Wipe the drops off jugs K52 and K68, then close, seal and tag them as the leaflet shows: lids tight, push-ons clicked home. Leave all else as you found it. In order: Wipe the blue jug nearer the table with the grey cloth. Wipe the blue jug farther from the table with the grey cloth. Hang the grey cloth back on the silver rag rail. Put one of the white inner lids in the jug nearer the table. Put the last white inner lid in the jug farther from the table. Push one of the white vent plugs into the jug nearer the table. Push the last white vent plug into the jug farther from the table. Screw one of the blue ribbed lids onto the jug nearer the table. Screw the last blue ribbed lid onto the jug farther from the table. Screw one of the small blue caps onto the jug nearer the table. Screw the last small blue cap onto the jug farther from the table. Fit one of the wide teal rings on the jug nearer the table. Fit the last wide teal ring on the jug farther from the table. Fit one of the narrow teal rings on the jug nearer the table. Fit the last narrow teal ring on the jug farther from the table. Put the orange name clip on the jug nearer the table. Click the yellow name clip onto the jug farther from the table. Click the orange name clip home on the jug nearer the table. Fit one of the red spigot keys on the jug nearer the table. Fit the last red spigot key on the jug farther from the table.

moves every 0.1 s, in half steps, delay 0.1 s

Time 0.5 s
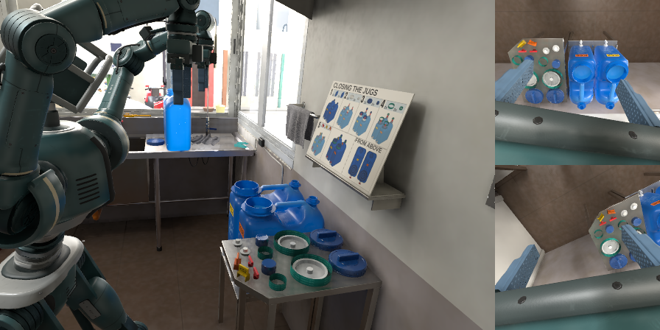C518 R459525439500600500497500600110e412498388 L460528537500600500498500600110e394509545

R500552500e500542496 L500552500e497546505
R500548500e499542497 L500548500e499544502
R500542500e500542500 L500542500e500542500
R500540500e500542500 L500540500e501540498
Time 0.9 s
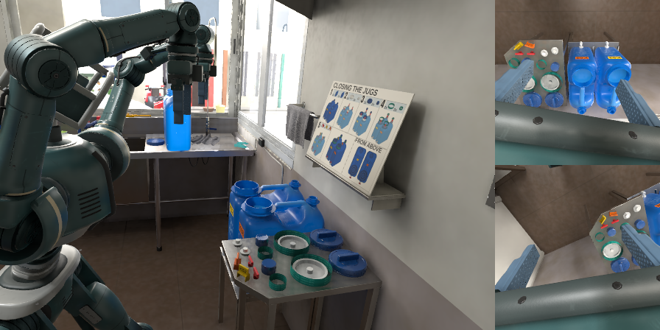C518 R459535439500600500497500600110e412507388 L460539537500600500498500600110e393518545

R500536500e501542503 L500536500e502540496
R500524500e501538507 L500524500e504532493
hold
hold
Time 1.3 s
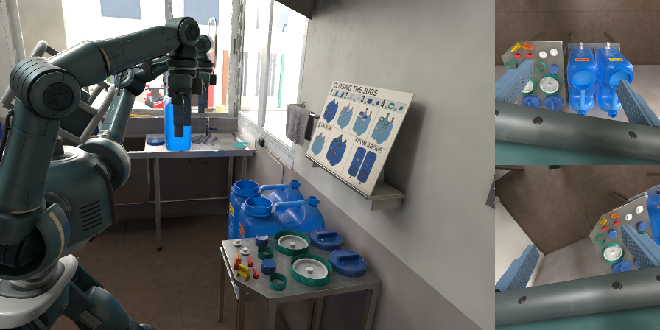C518 R459541439500600500497500600110e412515389 L460544537500600500498500600110e394525544

hold
hold
hold
hold
L504500502501498498500
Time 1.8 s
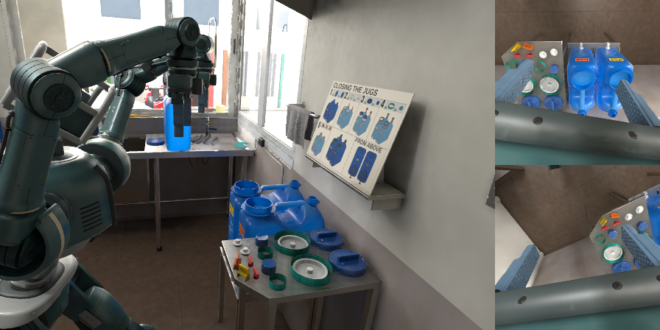C518 R459541439500600500497500600110e412514389 L460544537500600500498500600110e394524544

L510500507503496495500
L518502514506494489500
L526502520507492486500
L531502527508490481500
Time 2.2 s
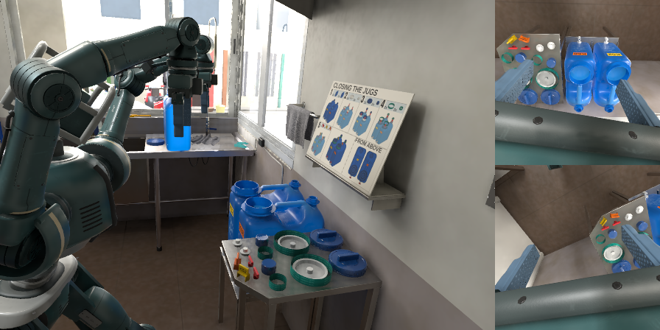C518 R459541439500600500497500600110e412514388 L463544539506600504493497600110e394524545

L539498534510486476500
L547496540513484471500
L552490547515484467500e495508513
L555484554517484464500e494512515
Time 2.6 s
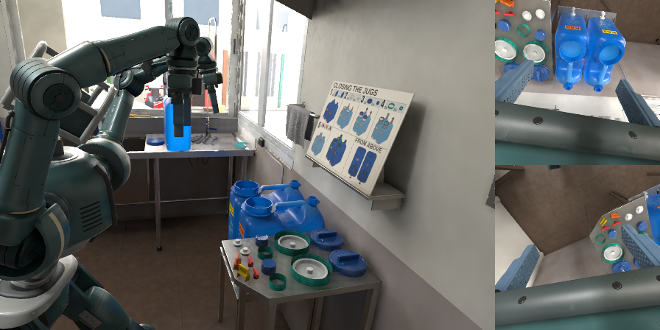C518 R459541439500600500497500600110e412514388 L473543548525596514481491598110e393525546

L559476560520484458500e493510514
L561466564521484455500e491508513
L562456566523486451500
L561446568525490448500
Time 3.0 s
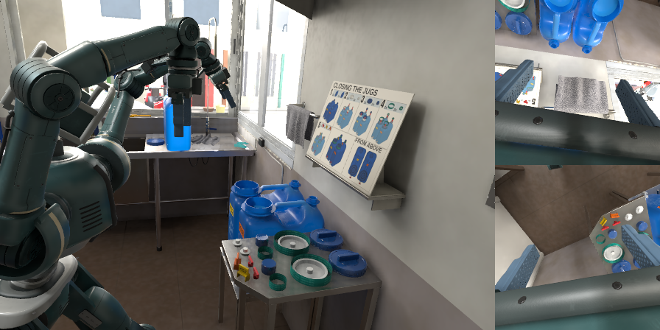C518 R459541439500600500497500600110e412514388 L486536561551580531466485593110e391527549

L560434567529492445500
L555420563530496443500
L549410553532500442500
L542402540535506442500
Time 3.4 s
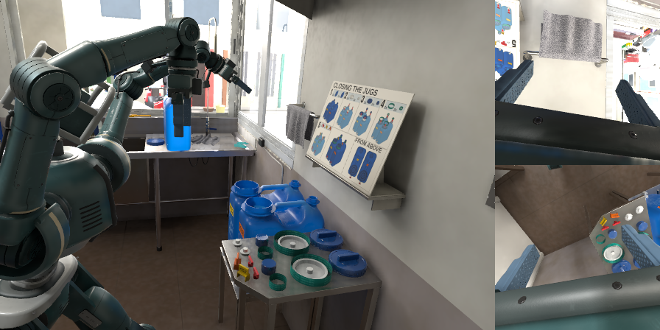C518 R459541439500600500497500600110e412514388 L498520574576545547456482588110e389529552

L534398525537512443500
L526398507538518445500
L518400487539524448500
L511406465541530452500
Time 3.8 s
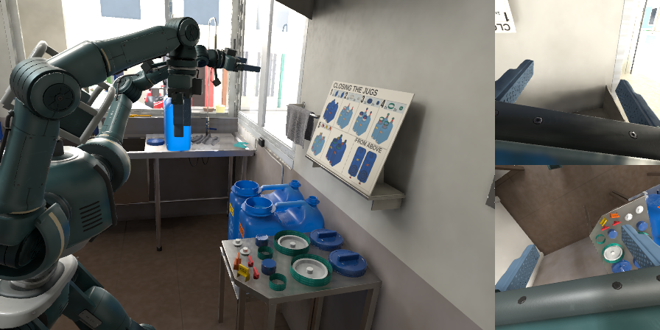C518 R459541439500600500497500600110e412514388 L504499576591499542459476588110e387533556

L505418446545536458500e490522519
L498436431546540463500e489518517
L490458416549544471500e489518517
L489480409559540481500
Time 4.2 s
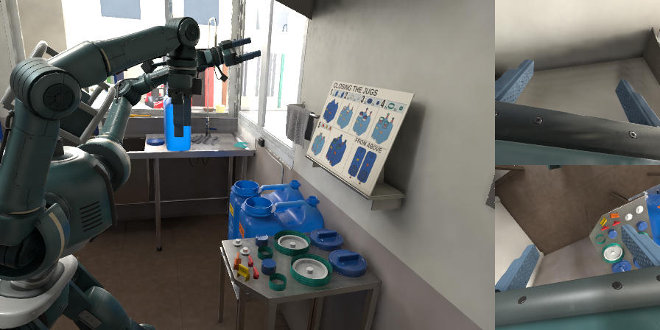C518 R459540439500600500497500600110e412514388 L504485562593465509475455586110e385537559

L492496417575528490500
L501512433590512497500e503494495
L509528448598500502500e507488490
L515548463600496507500e509486487
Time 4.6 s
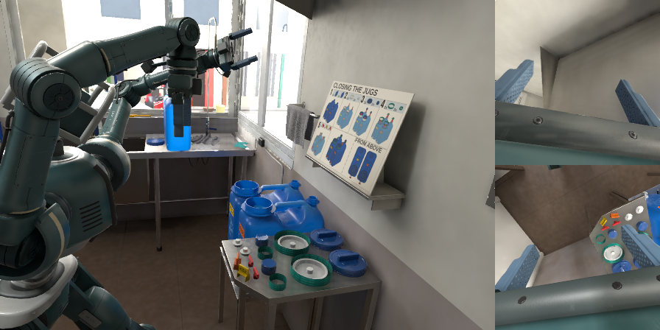C518 R459541439500600500497500600110e412514388 L503487547591468476482413546110e385536559

L515562476598496511500e507486486
L514574491594496515500e507486486
L511582506588496521500e509486487
L507586522584496526500e509486487
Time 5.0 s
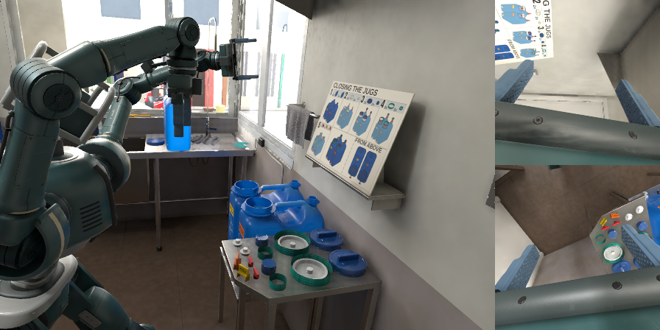C518 R459541439500600500497500600110e412514388 L506502545594500466492403478110e387534556

L502586535580496528500e509486487
L495582549575494530500e506488488
L487574559568492533500e506488488
L481566562561492534500e506490488
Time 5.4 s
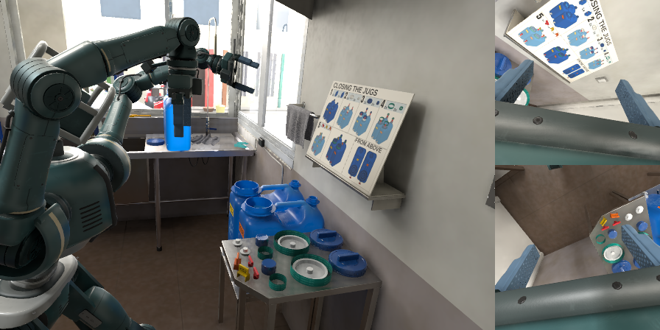C518 R459541439500600500497500600110e412514388 L505519555591536480512430430110e388531554

L476556567555492533500e506490488
L474548567550492530500e506492488
L470538566545490530500e506492489
L468530560539490529500e505492491
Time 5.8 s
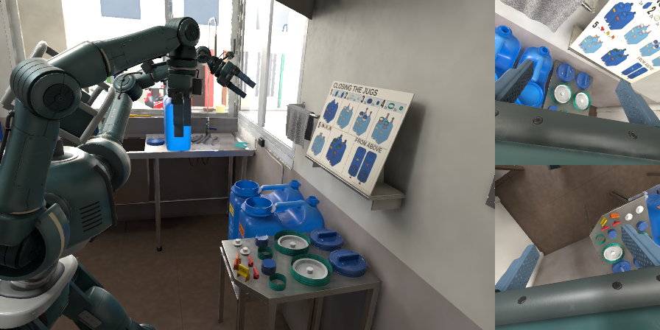C518 R459541439500600500497500600110e412514388 L500530569580560504529466411110e389529552

L467522555532490526500e505492491
L470518550526492523500e504496493
L473512542524492519500e504496493
L479508532518494516500e503496495
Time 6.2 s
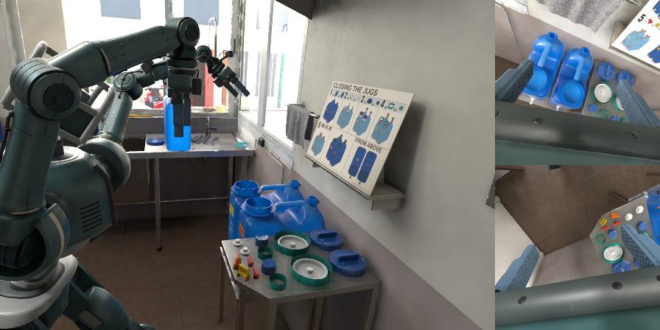C518 R459541439500600500497500600110e412514388 L493534580568569522539491408110e390528550

L482506522512494511500e502496496
L488502514507496508500e502498496
L494500508504498505500
L499500502
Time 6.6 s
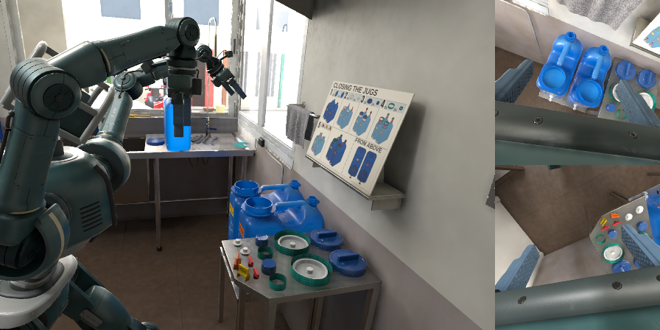C518 R459541439500600500497500600110e412514388 L491535583563572529542500409110e391528550

hold
hold
hold
B502503499
B506507496
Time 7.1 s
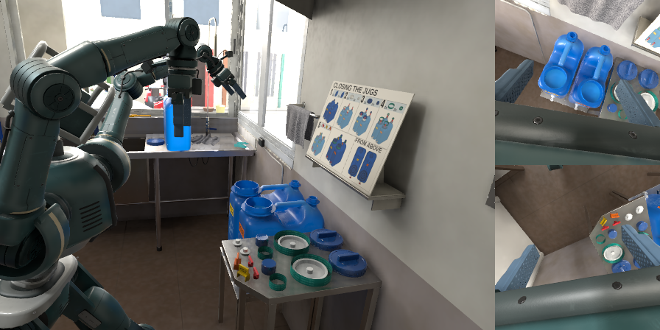C518 R459540439500600501497499600110e413514389 L491534583563572529542500409110e391528550

B510513493
B514519491
B518524488
B521528486
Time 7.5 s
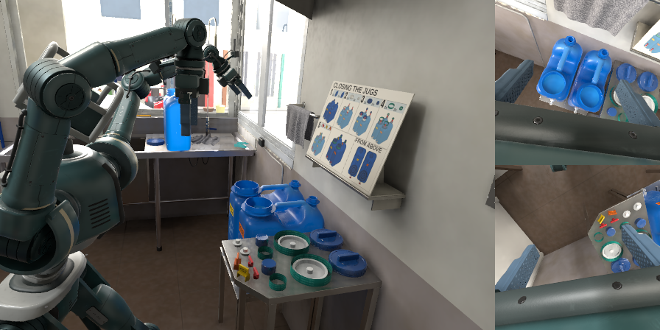C518 R465540445500600501500499600110e417514395 L500534588564572527539500408110e399528557

B524531484
B526534483
B527536482
B527536482
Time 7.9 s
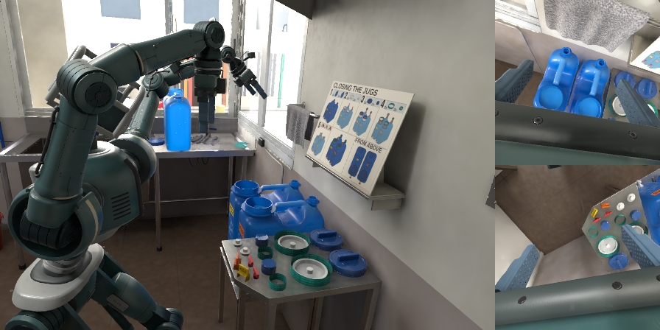C518 R476541455500600501505499600110e425514407 L518535595565572524535500406110e415528570

B527536482
B527534483
B525532484
B522529485
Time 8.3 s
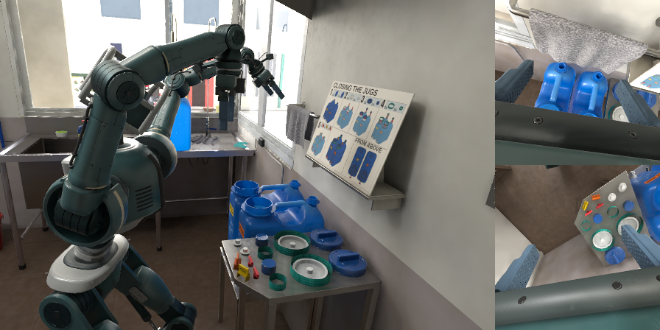C518 R487541465500600500510500600110e434514420 L537535603566572521530500405110e433528582

B519526487
B516521489
B512515492
B507510495
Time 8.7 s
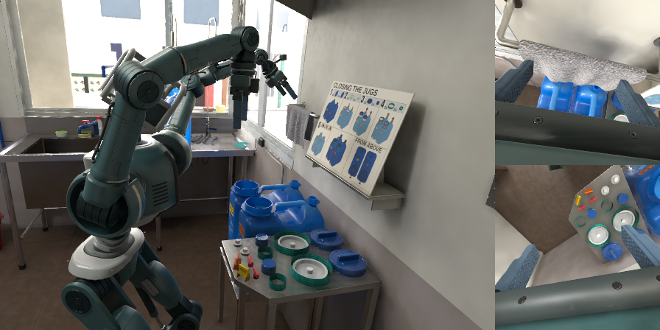C518 R495541470500600500513500599110e440514427 L549535607567572518526500404110e444528590

B503504498
hold
hold
hold
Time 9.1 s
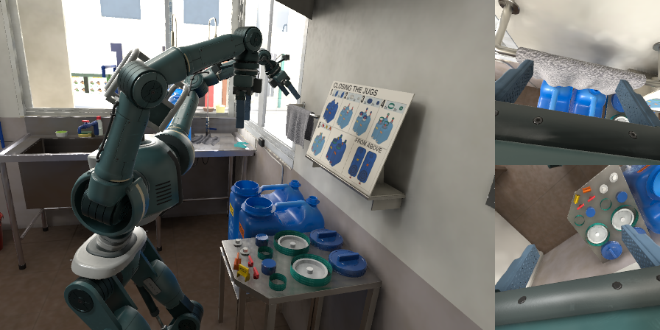C518 R495541470500600500513500599110e441514428 L550535607567572518526500403110e446528591

hold
L502502501
L514512498499500506500
L529524497496500512500
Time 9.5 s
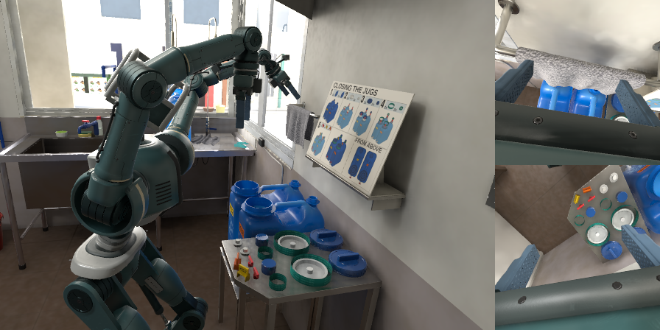C518 R495540471500600500513500599110e441514428 L551535607566573518526500403110e447528590

L539532495497500514500
L541534495496500516500
L535530493495500513500
L525530495497500510500
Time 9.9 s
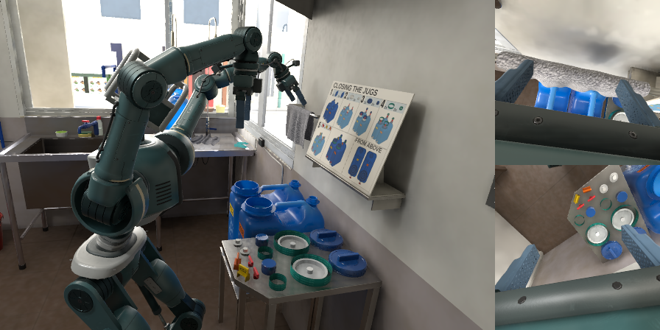C518 R495541471500600500513500599110e441514428 L559542606558580515526500403110e460529586

L513528498
L504524500499500502500
L499516502
hold
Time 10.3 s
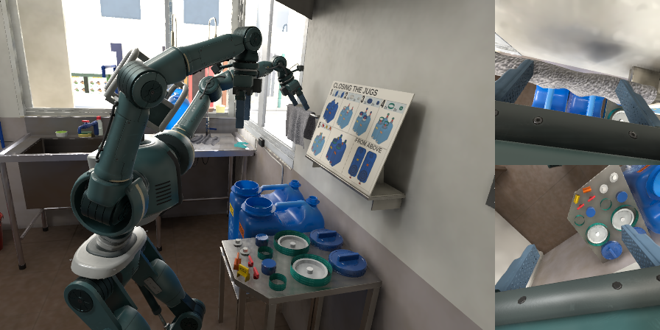C518 R495540470501600500513499599110e441514428 L560546605556581515526499403110e461530586

L504510505
L505508503501500503490
L505508503502500501490
L504508505502500501490
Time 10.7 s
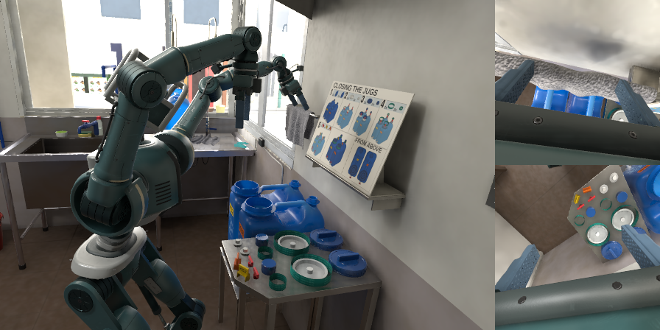C518 R495541470500600500513499599110e441514428 L561546605556581515526500403100e461530586

L502510505499500502490
L503510504499500502490
L504508505502500501490
L505508503502498501490
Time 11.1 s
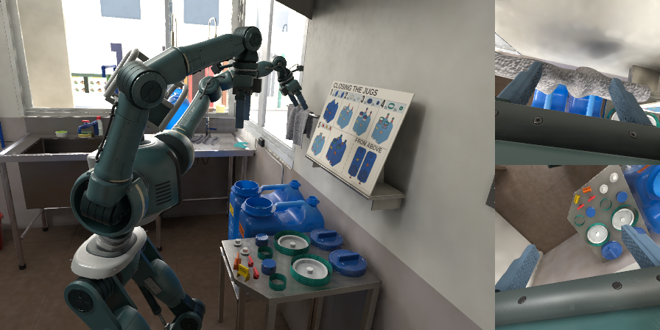C518 R495540470500600500513499599110e441514428 L560546605556581514525500403081e462530586

L504508502500498500490
L503508504499500502490
L504508505501500503490
L504508505502500501490
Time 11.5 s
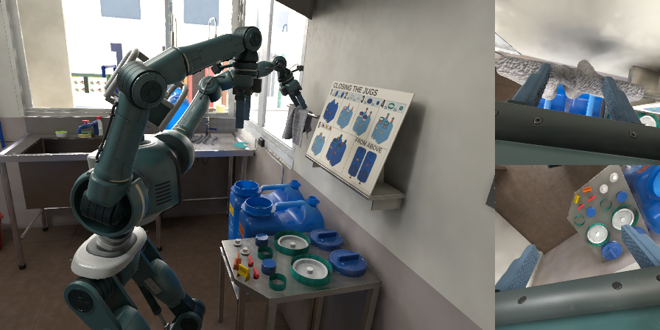C518 R495540470500600500513499599110e441514428 L561546605556582515526500403061e462530586

L504508502502500501490
L503508504500500500490
L503508504500500500490
L503508504499500502490
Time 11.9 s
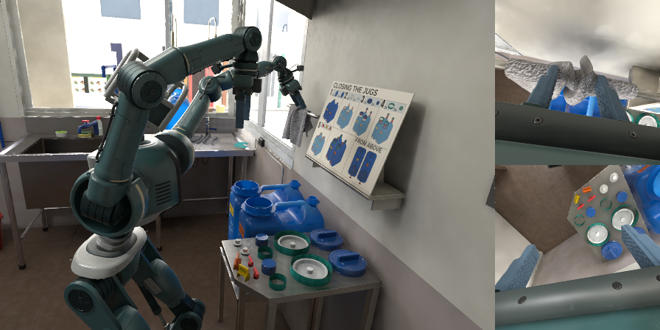C518 R495540470500600500513499599110e441514428 L561546605556581515525500403042e461530586

L503508504501500503490
L504508502502500501490
L504508502500498500490
L503508504499498502490
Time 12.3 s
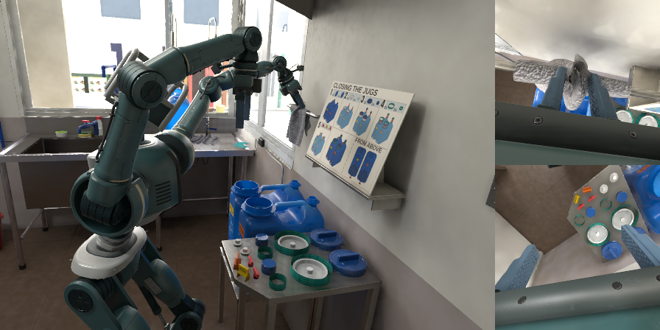C518 R495540470500600500513499599110e441514428 L560546605556581515526500403023e461530586

L504508505499500502490
L503506504500500500490
L503508504500500500492
L504508502502500501493
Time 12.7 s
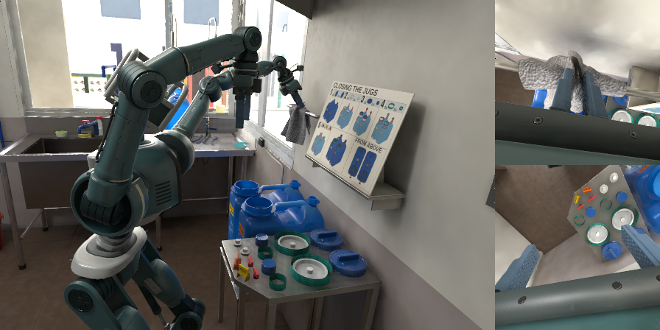C518 R495540471500600500513500599110e441514428 L560546605556581515526500403011e462530586

L504508502502500501494
L504508502499500502495
L504508502499500502495
hold
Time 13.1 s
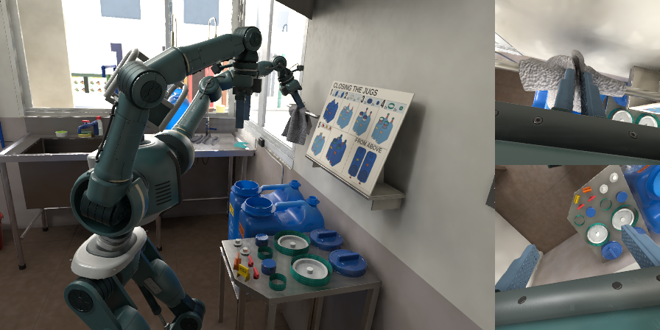C518 R495540470500600500513499599110e441514428 L561546605556582515526500403010e462530585

hold
hold
hold
L500480500502500492500
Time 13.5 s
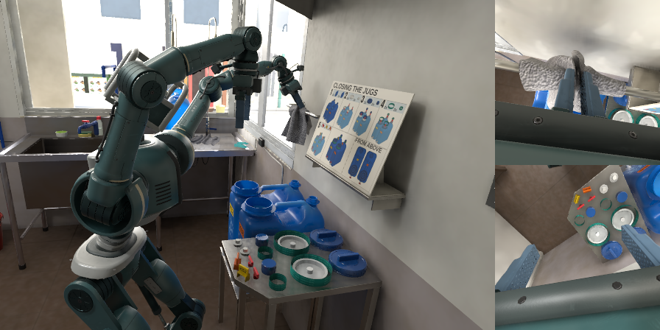C518 R495540470500600500513499599110e441514428 L560546605556582515526500403010e462530585

L496458500505500482500e473498517
L486442497506500476500e458504532
L471438494505500473500e447508540
L450430487507500470500e425508544
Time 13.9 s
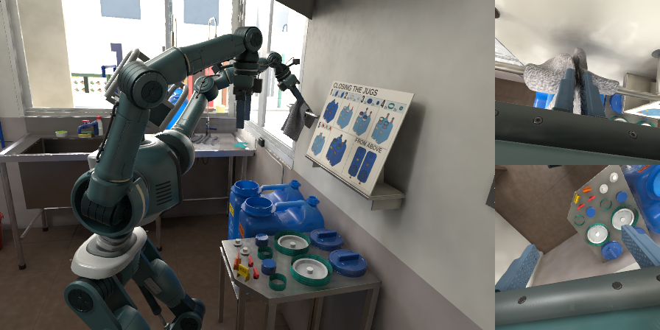C518 R495541471500600500513500599110e441514428 L558535605568571518526500403010e454530591

L433428481508500468500
L435438482508500472500
L453458487506500480500
L478480495503500490500
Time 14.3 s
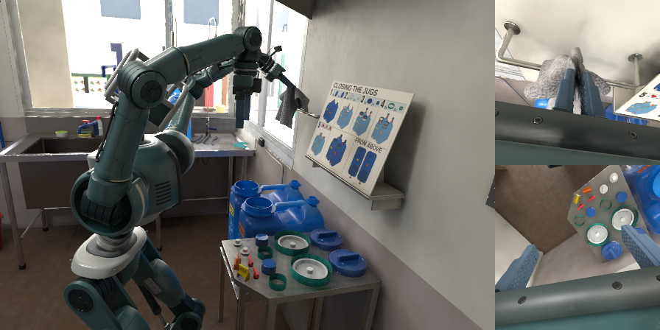C518 R495540471500600500513499599110e441514428 L545522601580555522526500403010e437532597

L494494499
hold
hold
hold
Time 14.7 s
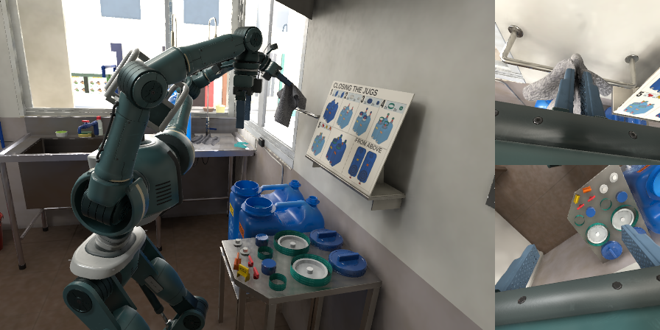C518 R495541471500600500513500599110e441514428 L544522601581554522526500403010e436532598

B495500502
B486499505
B474497509
B462496513
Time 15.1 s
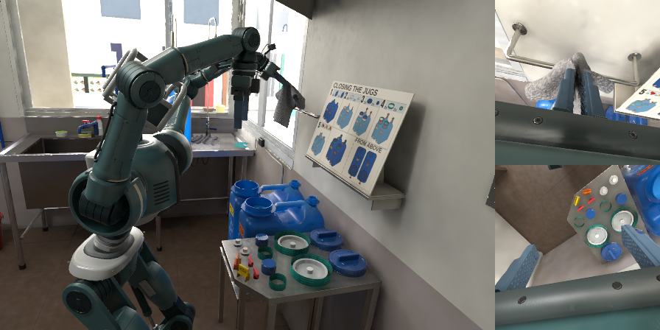C518 R491541472500600500512500599110e436514429 L538522603580555523527500404010e429532598

B452495517
B444494520
B439493522
B435492523
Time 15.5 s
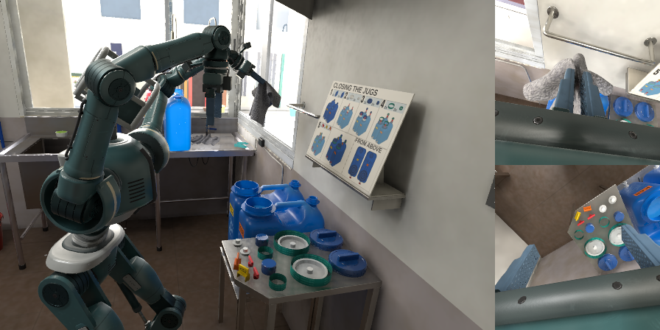C518 R468541477500600500506500600110e416514431 L507522611579554527533500405010e400532600

B434492523
B435493522
B439493521
B445494520
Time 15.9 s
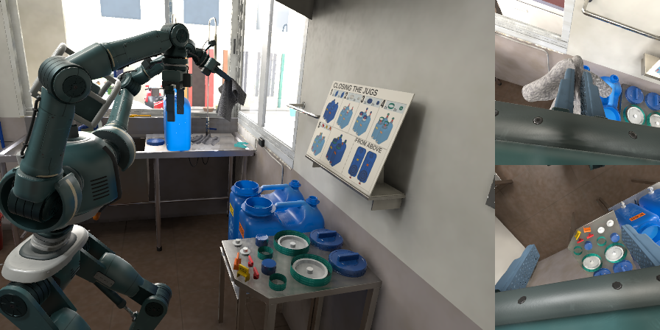C518 R440540481500600500500500600110e392514432 L470521617577554533539500408010e365532599

B452495518
B461496514
B472497510
B484498505
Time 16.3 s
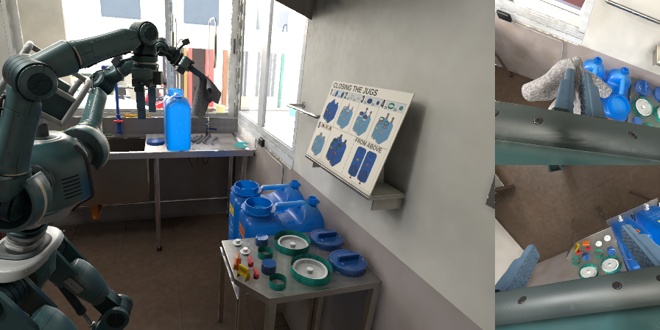C518 R423540483501600500495500600110e377514431 L447521620576554536543500410010e342532597

hold
hold
hold
hold
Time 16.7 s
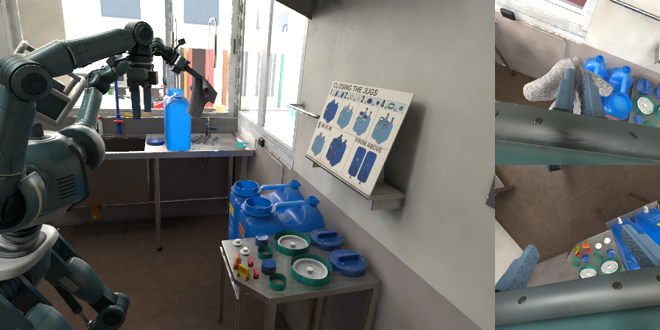C518 R422541483500600500495500600110e376514431 L446522620576555536543500410010e341532597

L498498499
hold
hold
hold
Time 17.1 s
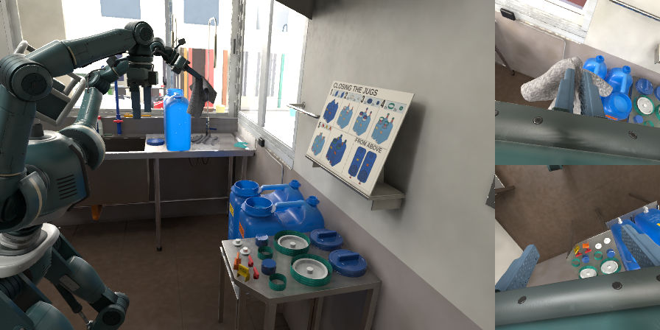C518 R422541483500600500495500600110e376514431 L446522620576554536543500410010e341532597

hold
hold
hold
hold
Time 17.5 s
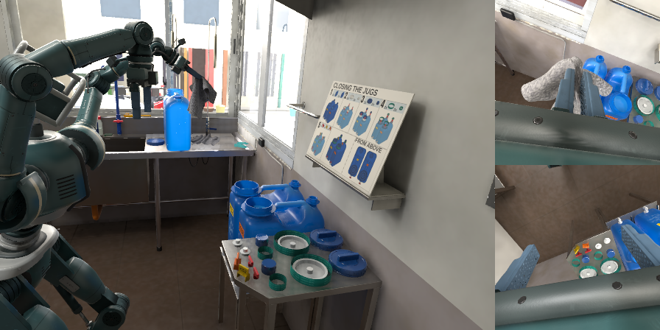C518 R422541483500600500495500600110e376514431 L446522620576554536543500410010e341532597

hold
hold
hold
hold
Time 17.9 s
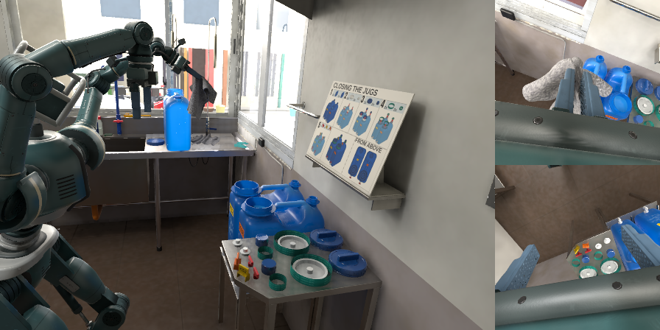C518 R422541483500600500495500600110e376514431 L446522620576554536543500410010e341532597

L503530499502504496500
L504564497505510491500
L506598497506514485500
L508614493505518482500
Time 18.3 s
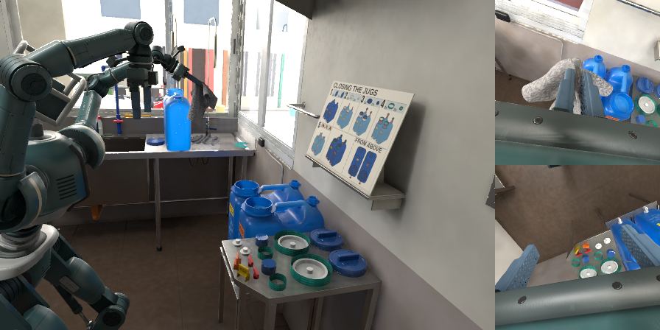C518 R422541483500600500495500600110e376514431 L447534620581548533538501407010e335541604

L510616489504520484500
L510610489504520484500
L511602488504520484500e479600536
L512596486503518486500e466546509
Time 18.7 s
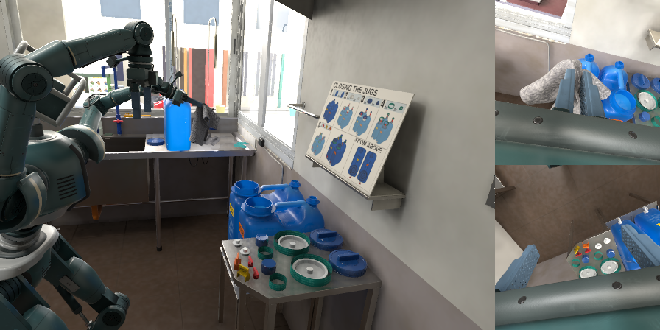C518 R422541483500600500495500600110e376514431 L449557618590537522524500403009e329564615

L507596490504516488500
L506608492503514490500
L512620490501514489500
L516628486500512496500
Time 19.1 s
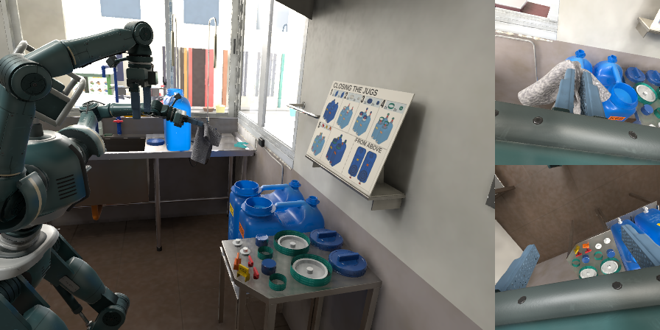C518 R422541483500600501495499600110e376514431 L451580616595528514514500401009e324568615

L520630483500510500500
L524630485499504506500
L526630484498498512500
L531630484499492520500
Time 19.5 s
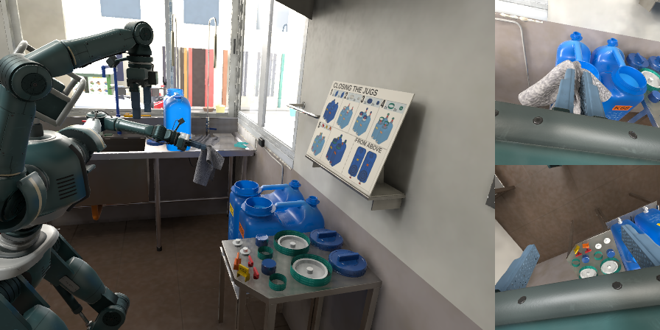C518 R422541483500600500495500600110e376514431 L456607613594532511511499401009e331580619

L534630482497488523500
L537630481496484529500
L537628481494480533500
L538628479492478537500
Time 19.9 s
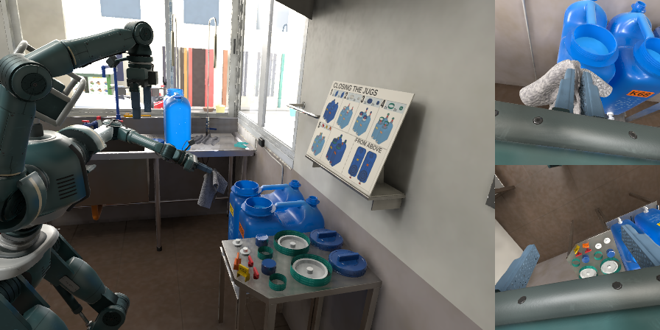C518 R422541483500600500495500600110e376514431 L464635609584550519522500403009e348590620

L538626479490476536500
L540622480489476535500
L539614482488478532500e595552466
L538592488492484523500e578538467
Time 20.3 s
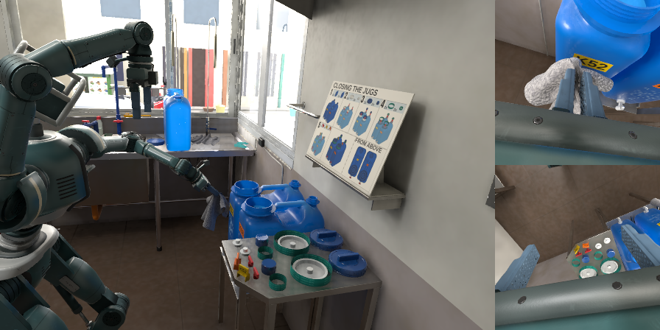C518 R422541483500600500495500600110e376514431 L472661605565571526538499407009e369602615

L539566498496490512500
L539546507
L538536509
L524522506
